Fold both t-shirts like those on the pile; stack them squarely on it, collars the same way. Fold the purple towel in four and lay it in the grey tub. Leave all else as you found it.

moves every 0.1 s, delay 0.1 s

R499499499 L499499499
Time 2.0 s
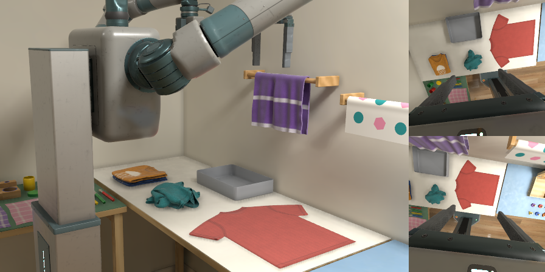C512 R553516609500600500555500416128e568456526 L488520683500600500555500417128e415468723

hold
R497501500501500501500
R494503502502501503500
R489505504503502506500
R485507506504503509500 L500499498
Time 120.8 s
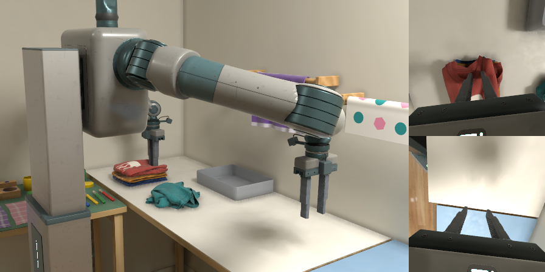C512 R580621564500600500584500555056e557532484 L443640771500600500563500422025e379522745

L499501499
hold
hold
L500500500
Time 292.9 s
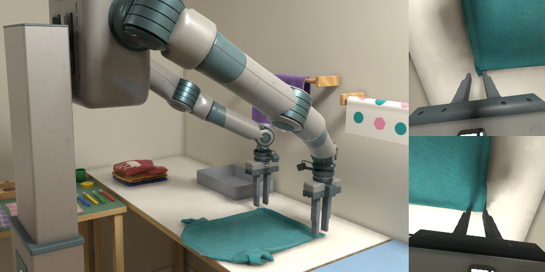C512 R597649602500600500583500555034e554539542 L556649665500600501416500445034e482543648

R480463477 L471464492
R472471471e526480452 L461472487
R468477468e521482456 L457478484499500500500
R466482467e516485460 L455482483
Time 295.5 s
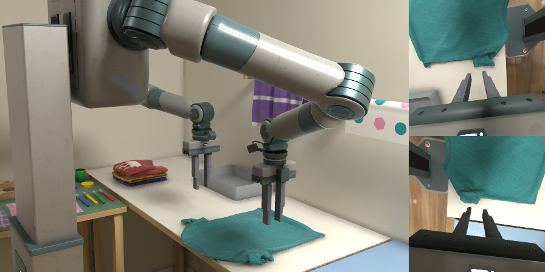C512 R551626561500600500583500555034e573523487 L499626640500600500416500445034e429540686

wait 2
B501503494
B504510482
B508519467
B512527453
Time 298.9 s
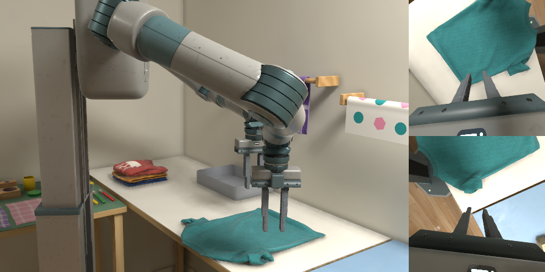C512 R548624543500600500600500497034e532523466 L545623633500600500404500472034e505542707

R498492506500511500500 L511489489500478500500
R498492505500511500500 L512489489500477500500
R499492505500512500500 L512490488500477500500
R498492505500512500500 L513490488500478500500
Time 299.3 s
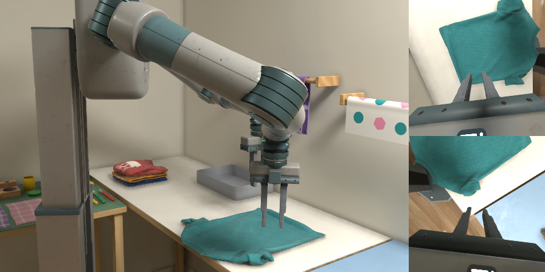C512 R548621545500600500599500483034e532524467 L549619629500600500415500447031e507543703

R498492505500512500500 L513491488500478500500
R498492505500511500500 L514491488500478500500
R498492505500511500500 L514491487500478500497
R497492506500511500500 L514491487500478500500
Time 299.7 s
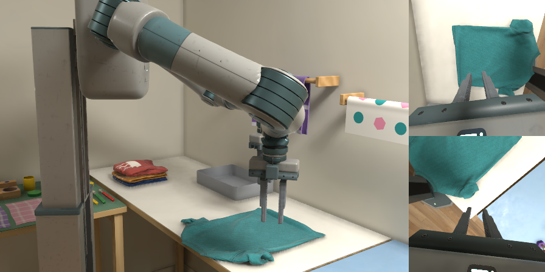C512 R548619547500600500595500469034e533524468 L554616625500600500432500426031e510545698

R497492505500512500500 L514492486500477500500
R497492506500512500500 L515493486500477499500
R497492505501513501500 L516493486500477499500
R497492505501513501500 L517493486500478499500
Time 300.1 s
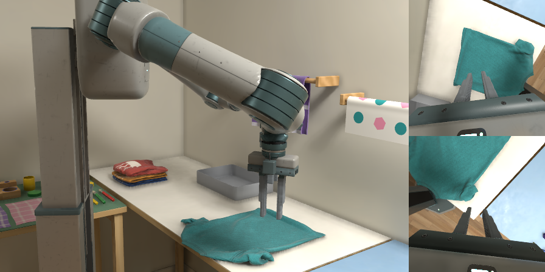C512 R547616549500600500590500456034e533525468 L559614620499600500455499411028e513547692

R497492505501513501500e501499501 L517493486500478500500e512500479
R497492506501513501500e502499502 L518493484500478500500
R497492506501513502500e502499502 L518493484500478500500
R497492506501514502500 L519494484500478500500
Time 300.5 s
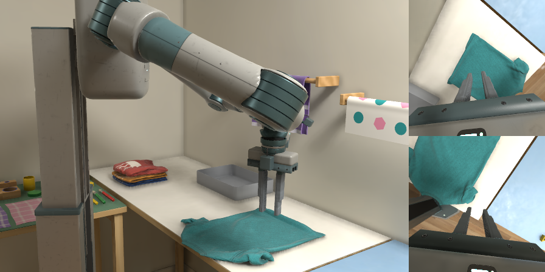C512 R547613550499600501582502442034e533525469 L566611615500600500481500402028e517548685

R497492506501513502500 L520494483500478500500
R496492506501513501500 L521494482500478499500
R496492505502513501500 L521494482500477499500
R496492505502514501500 L521495482500477499500
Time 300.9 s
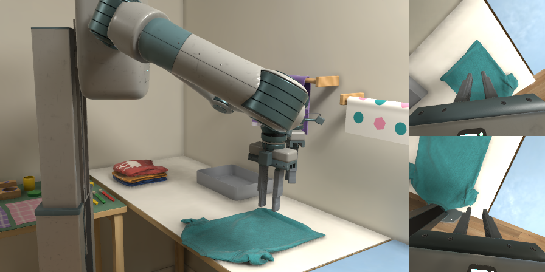C512 R546611552497600503571504430034e533525469 L573610609499600500508500400028e521548676

R497492505501513501500 L521495482500478500500
R497493505501511501500 L518496485500482500500
R497495504501508501500 L515496489500486499500
R498497503500505501500 L508498494500492499500
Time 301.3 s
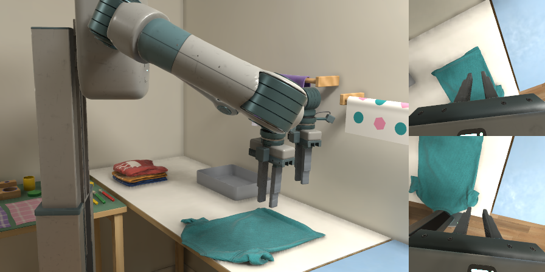C512 R545609554497600505559506420034e532526468 L581608603499600500534500406028e524548666

L503498497
R498499501500501500500
hold
hold
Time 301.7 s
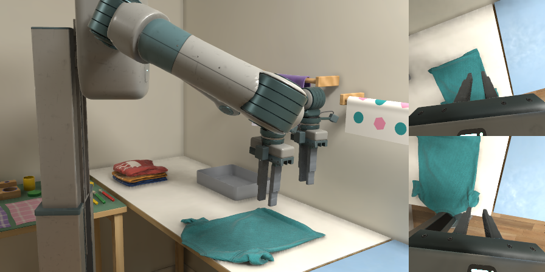C512 R545608555496600506555507417034e532526469 L583608601500600500540500408028e525548663

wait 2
R499499501
L499499502
hold
R499500501
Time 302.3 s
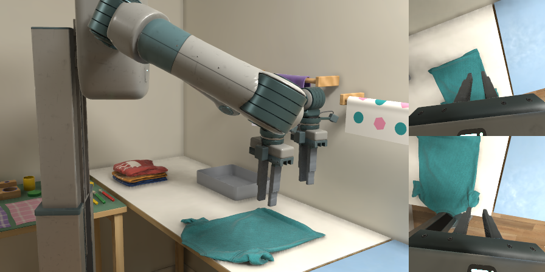C512 R545608554496600506555507417034e532526468 L583608601500600500540500408028e525548663

hold
hold
R499499501
R499500501 L499501500
R499506501e502505502 L499506500e502505499
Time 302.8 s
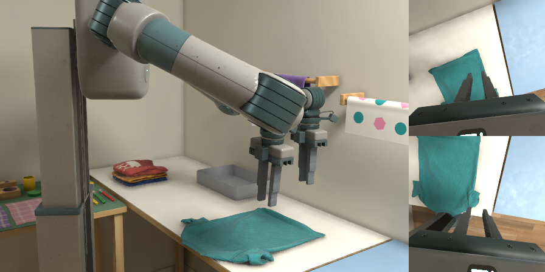C512 R545608555496600506555507417034e532526468 L583608601500600500540500408028e525548664

R499514501e502514501 L499515500e502513499
R499524500e501523501 L499524501e502522499
R500530500e500529502 L499530501e500527498
R499531500e500529502 L499530501e500528498
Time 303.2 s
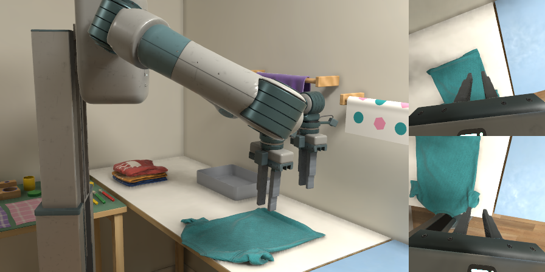C512 R545613555496600506555507417034e532530469 L583613601500600500540500408028e525552664

R499529501e500529502 L499529501e500528498
R499526501e500528501 L499526501e501527498
R499525501e501527501 L499526501e501526498
R499525500e501526501 L499525500e501526498
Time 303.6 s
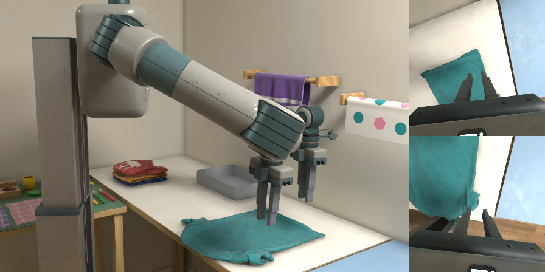C512 R545624555496600506555507417034e532541469 L583623601500600500540500408028e525562664

R499526500e501526501 L499525500e501526498
R499523500e501526501 L499522500e502525499
R499516501e502521501 L499516501e502521499
R499507501 Le502511499
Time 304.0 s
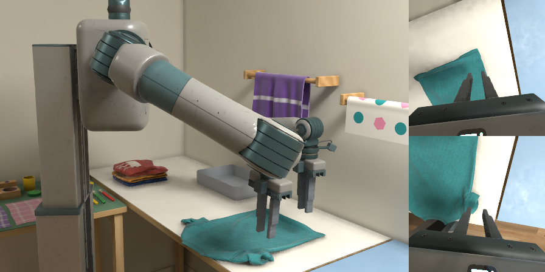C512 R545633555496600506555507417034e532550469 L583633601500600500540500408028e525571663

hold
hold
L498500500
hold
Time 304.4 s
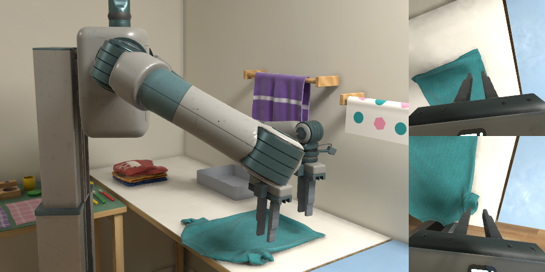C512 R545635555496600506555507417034e532552469 L583634601500600500540500408028e525574664

hold
R500506499504501503496 L505505500503497500500
R500512497509502505494 L510510500507495501500
R501517495512503507500 L514514500509493502500
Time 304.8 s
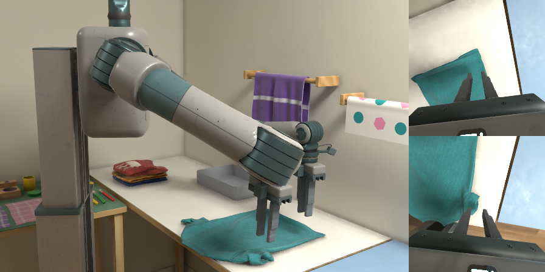C512 R545635555495600507555508417030e532553468 L583635601500600500541500409028e526574663

R501517494514503508500 L515515499510493502500
R502517494514504508500 L516515499510492501500
R502516495514504508496 L516515500510492501500
R501517496513504508500 L516515500510492501500
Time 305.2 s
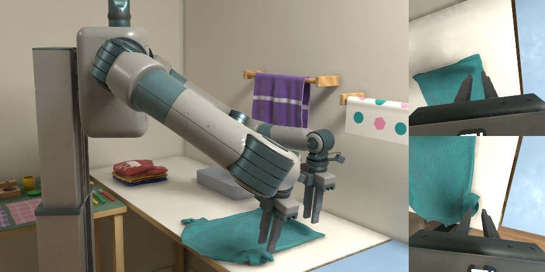C512 R546641553486596523550526418028e525555461 L589641601497599512548512413028e529572652

R502515497513503507500 L515514501509493501500
R501511497509502505500 L510509501
L504504501503498500500
hold
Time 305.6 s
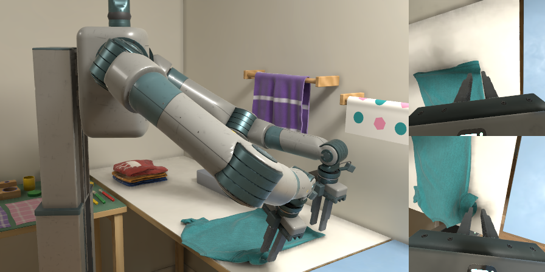C512 R546647551479590537544543421024e520559457 L594646601493597522555522420028e532568638

hold
hold
R498503501 L500503502
R498506502501501500500 L502507504501500500500
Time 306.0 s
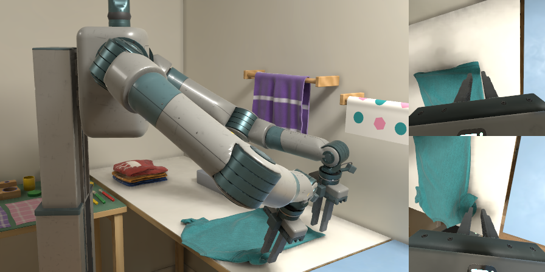C512 R546647551479590538544544421024e519559456 L595646601493597523555523420028e532567637

R497509504502501501500 L502511506502500500500
R496508505 L502511506503500500500
R495507506 L502511506
R494506508501500500500 L501510505502500499500
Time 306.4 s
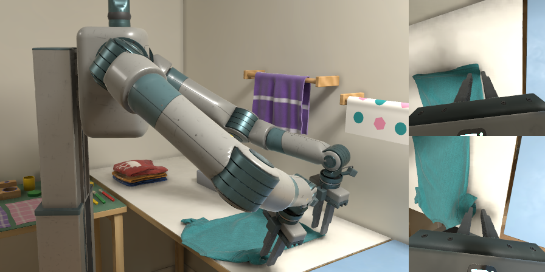C512 R546650552478589540542546422024e518561457 L596650602493597525555525420028e532567634

R493506510 L500510505
R493504511 L499509504
R494502508
R497500504500500500500
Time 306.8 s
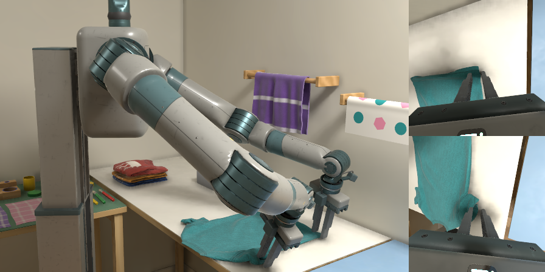C512 R544652555478589541542546422024e518563458 L596653603493596526556526421028e532567632

hold
L498499500
hold
hold
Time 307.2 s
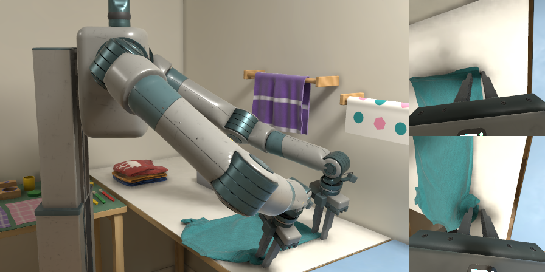C512 R543653556478589541542547422024e518563459 L596654604493596526556526421028e532568632

hold
hold
L498498501
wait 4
R498500501 L498500502
R498501502 L498501502
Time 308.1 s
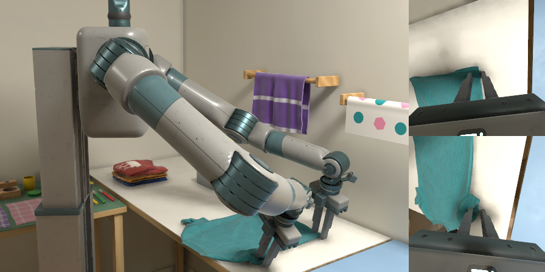C512 R543653556478589541542547422024e518563459 L596654604493596526556526421028e532568632

R498502502 L498502502
R498502503500500500496 L498502502500500500494
R498502503 L498502503
R498503504500500500493 L497502503500500500490
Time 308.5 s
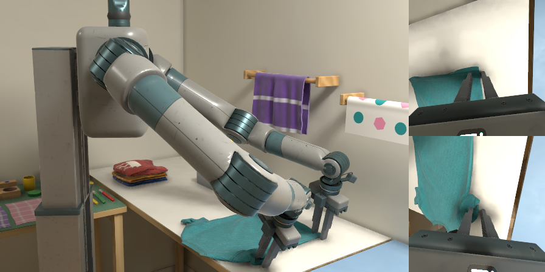C512 R543653556478589541542546422023e518564459 L596654604494596526556525421028e532568632

R498502504 L497501504
R498501504500500500496 L497501504500500500496
R498500504 L497501505
R498499503500500500497 L497500504500500500496
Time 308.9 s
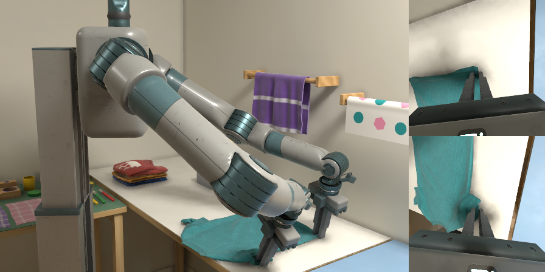C512 R543654556478589541542546422012e519564460 L596655604494596526556525421014e531568633

R498499504 L496500505
R498500503500500500497 L496500504500500500497
R498500503
R498501503 L497500503500500500495
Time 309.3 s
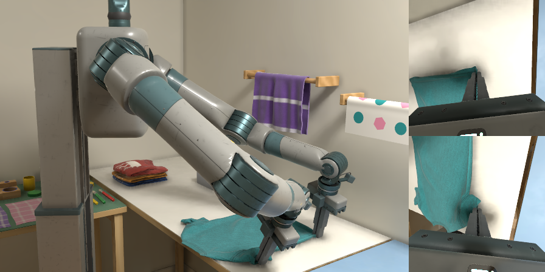C512 R543654557478589541542546422002e519564460 L595655605493596526556525421004e531569635

R498502504 L497500503
R498502504 L497500503
R498502503
L498501502
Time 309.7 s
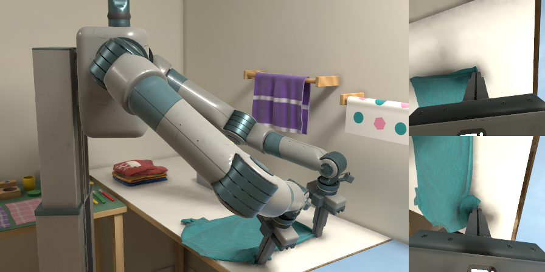C512 R542654558478589541542546422002e519565461 L595655606493596526556525421003e531570636

hold
hold
R498498501499499499500 L499499502499500500500
R499492498498498498500 L498497503497500499500
R500484495495496497500 L498494504495501498500
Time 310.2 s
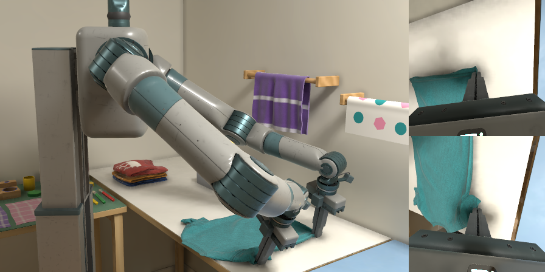C512 R542654558478589540543546422002e519565461 L595655606494596526556525421003e531570636

R501476493493495496500 L498491504492501496500
R500471494491493494500 L497489503491501495500
R497471496491493494500 L496489504490500495500
R494472501491493494500 L496490505490501495500
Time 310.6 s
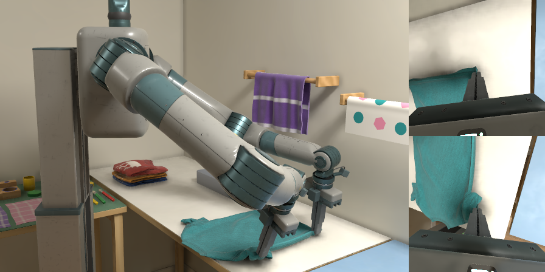C512 R543646556481593531550537422002e522561460 L594653607498599517556515418003e529573646

R491474506491494494500 L497490506490501495500
R489476511491494494500 L496492507491501496500
R487479513492494494500 L495492507491500496500
R486481516492494495500 L495493508491500496500
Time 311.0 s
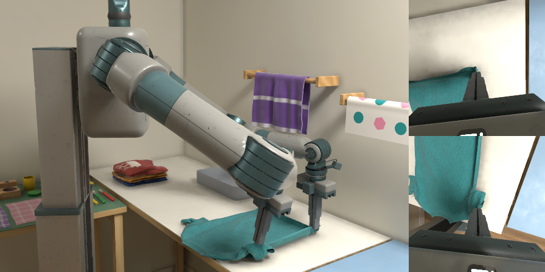C512 R540638558486597520558524422002e526556463 L593650609504600506555503417003e525576658

R484482516492494495500 L494494508491501495500
R484482518492494494500 L494494508491501495500
R484484517492494493500 L494494509492501495500
R483486518493495494500e520497534 L494495509492500495500
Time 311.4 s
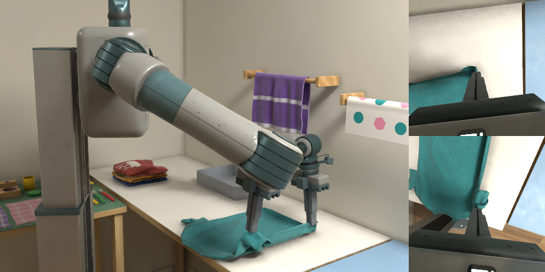C512 R535632563492599510565513425002e533555471 L592648612510599495555491417003e520579668

R483489519493495494500 L494495510492500495500
R483491520493494494500 L493496509491500496500
R482494521493494493500 L493496509491501496500
R482495522493494493500 L493498509491501496500
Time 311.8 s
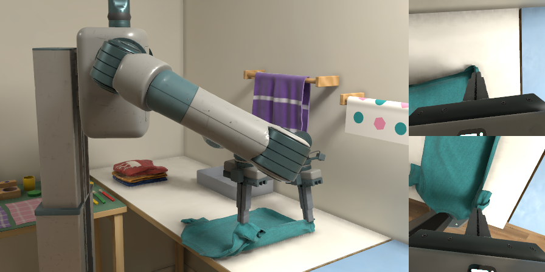C512 R529628570499600501571501429002e539555484 L590646615515598486554480418003e514582677

R481497522493495493500 L494498509492501495500
R482497522493495493500 L494498508492500495500
R483499522493495493500 L494498508492500495500e483503521
R484500522494494493500 L494499507492500495500
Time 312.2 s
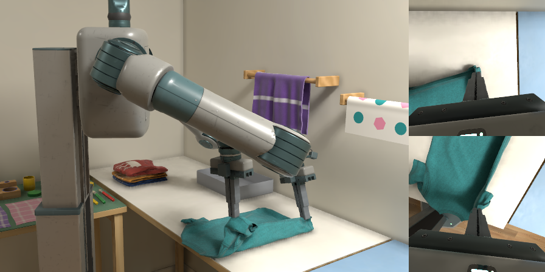C512 R523627578508599493574489434002e544557500 L588646618520595476552469420003e507585685

R484502522494494493500e507498551 L495499507491501495500
R483504522494494493500e508491553 L495501507491501495500
R484507522494495493500e508485556 L495501506492501495500
R484509521495495493500e505483557 L494502506492500495500
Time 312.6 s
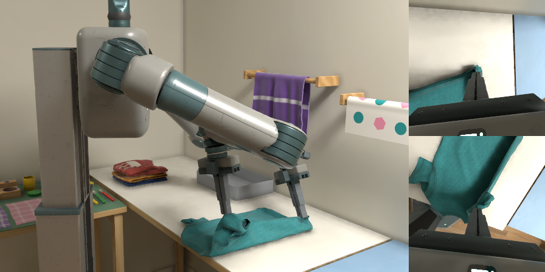C512 R518628586518598487578478441002e546558518 L586646620525591466549458424003e501586692

R485510520495495492500e502483558 L495501506492500495500
R486511519495494492500e498486557 L495502505491500495500
R486513518494494492500e492496553 L496502505491500495500
R487516517494494492500e487505547 L495504504491500495500
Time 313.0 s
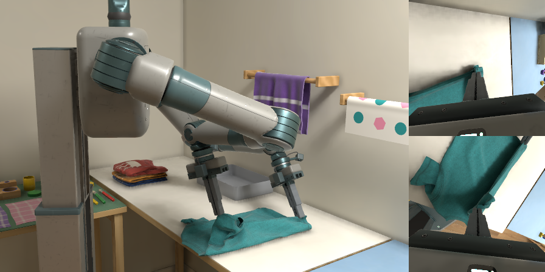C512 R513632593528594482578467448002e547552539 L585647623530585457546448428003e494588697

R488518515495494491500e483512542 L496504504491500495500
R490520513495494491500 L497504504490500494500
R491521511495493490500 L497505504490500494500
R493523508495493490500e478522527 L497505502490500494500
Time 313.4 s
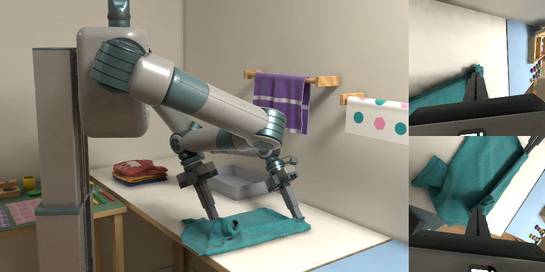C512 R509639599539589478578455456002e542555555 L584649624535578448543437435003e487590701

R494523507495493490500e477523523 L497506501490500494500
R495520504496494491500e481519518 L498505500492500495500
R497515502497495493500 L499503500493500496500
R498509500
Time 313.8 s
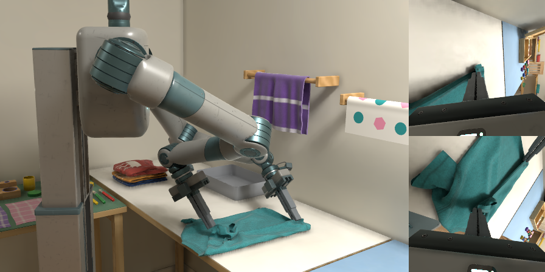C512 R508647601551582476575443465002e534563564 L583651625540569440538428442003e481592702

hold
hold
hold
L499499499
hold
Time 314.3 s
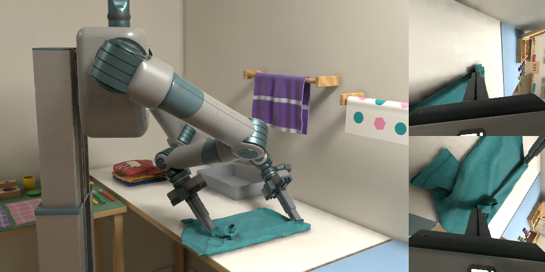C512 R508649601553581476574442467002e532564566 L583651625541567438537426444003e479593702

L499499498
R499500498 L500499497
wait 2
L499499499
hold
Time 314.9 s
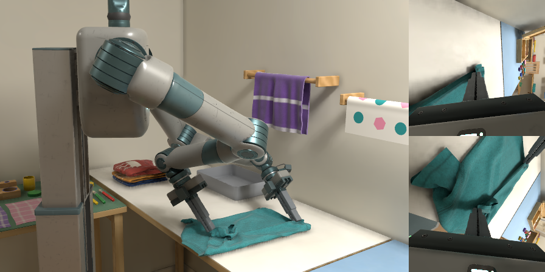C512 R508649601553581476574442467002e532564566 L583652625541567438537426444003e480593702

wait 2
R501495497501501501500
R503491494502501502500
R505485490502501504500 L499498499
R506481487503501506500
R508479485503502507500 L499497499
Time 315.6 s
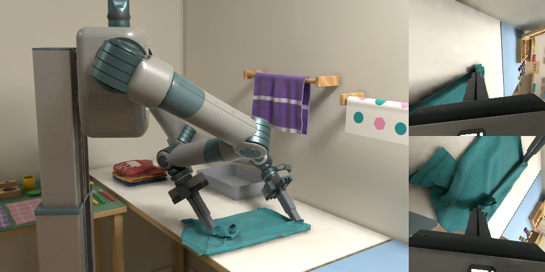C512 R509646600551583477575444466002e534563563 L583652625541567438537426444003e479593702

R509480484504502508500
R510482482504502508500 L499497500500499499500
R511484480504502508500 L499498500
R512487479504502508500e519481459
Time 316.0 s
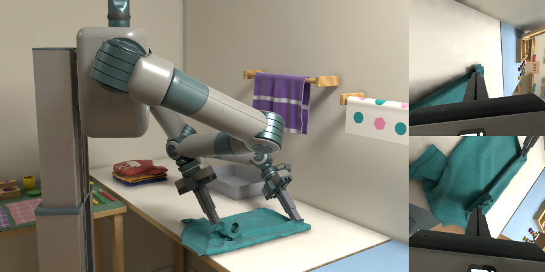C512 R512640594543588480579453462002e542557552 L583651625541567438537426444003e479593702

R512490478504502508500e518481456
R512493477504502508500e515483454 L499499500
R512494476504502508500e513483452
R512494476504502509500 L499499501
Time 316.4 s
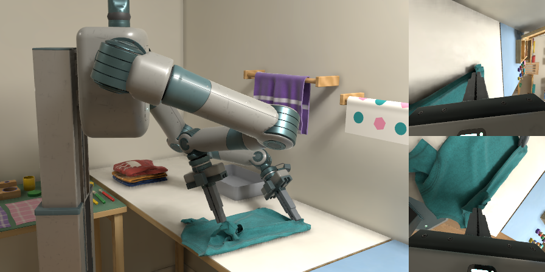C512 R516636587533593483583463458002e548551538 L583651625542567438537426444003e479593702

R512494478504501509500 L498499501
R508496483503500506500 L498499501
R503498490 L498499501
R495502502499498498500 L498499501
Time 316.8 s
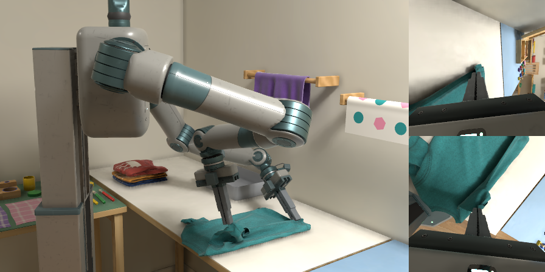C512 R520634579524596487585473455002e551545522 L583651626542567438537426444003e478593702

R490505511497497493500 L498499502
R486508518495497490500 L498499502
R485509520495497489500 L498499502
R486511519495497489500 L497499501
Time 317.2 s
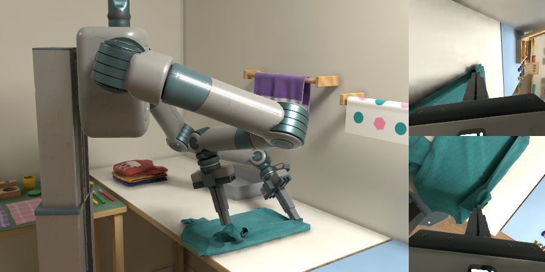C512 R518636582529595486585468458002e550549529 L583651626542567438537426444003e478592703

R487512517495496489500 L498499500
R487515516496496489500 L498500500
R488517515496496489500 L498500501
R489519513496496490500e480518537
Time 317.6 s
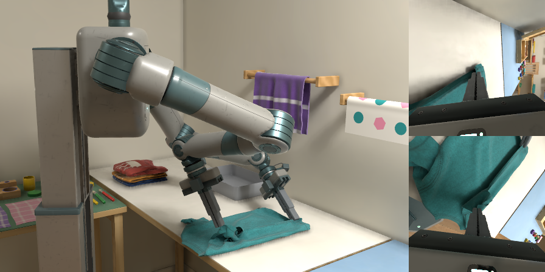C512 R514640589542589482581454464002e544556546 L582651627542567438537426444003e477592703

R491520512496496491500 L498500501
R493517509497497492500
R494514506498497494500
R497508502
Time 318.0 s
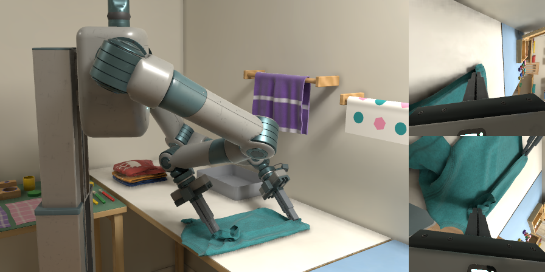C512 R511647593553582479577443470002e537563558 L582652628542567438537426444003e477592704

hold
hold
hold
R499499500
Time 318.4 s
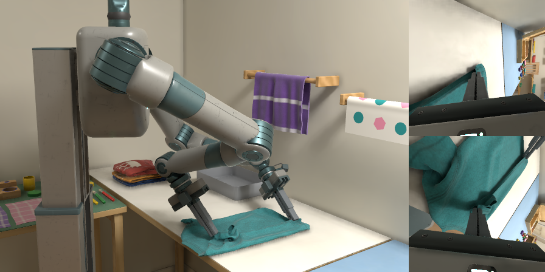C512 R510649594555581480576441472002e535564560 L582652628542567438537426444003e477592704

hold
R499499500500500500506
R499499499
R499498499500500500508
R499497499
